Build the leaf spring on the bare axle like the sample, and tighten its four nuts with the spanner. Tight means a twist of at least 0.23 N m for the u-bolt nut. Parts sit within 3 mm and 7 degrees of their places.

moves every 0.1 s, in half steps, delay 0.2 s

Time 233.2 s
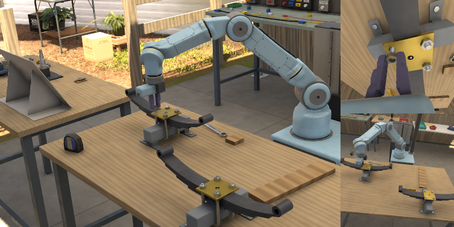C522 R473673698500600500579500561016e552601708

R500512500
R500508500
hold
hold
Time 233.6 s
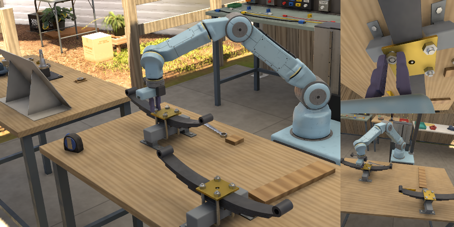C522 R473675698500600500580500561016e551602709

R501504498500526500500
R503504495500554500500
R504504493500582500500
R504504491500600500500
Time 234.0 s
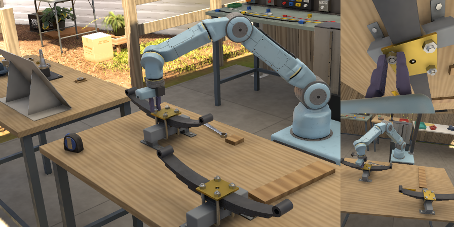C522 R474675698500600500590500544016e552602707

R502504489500610500500
R500504490498612500500
R498504490498614500500
R496504491500612500500e499512459
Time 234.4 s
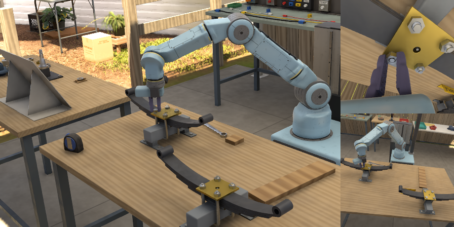C522 R474675696500600500590500457016e552602701

R496504493500612500500e496514458
R494504493498612500500e495516462
R493504496498612500500
R493504497498612500500
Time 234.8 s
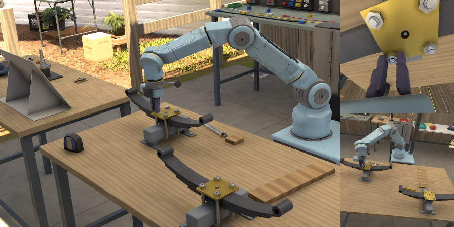C522 R473675695500600500539500408016e552604693

R493506497498612500500
R494506499500612498500
R494506501498614499500
R495506503498612500500
